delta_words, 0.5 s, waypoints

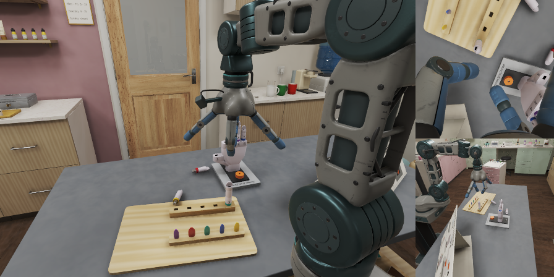R 65 256 523, 0 100 1, 21 -1 98, 29, tips 0 -24 158, 124 0 138, 0 24 157, -124 0 138. Base. Camera 1322, 0 41 91, 100 0 0

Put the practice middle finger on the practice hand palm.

R left 5 down 77 near 21 cw 2i500500500m500501500r500500500 B500500500
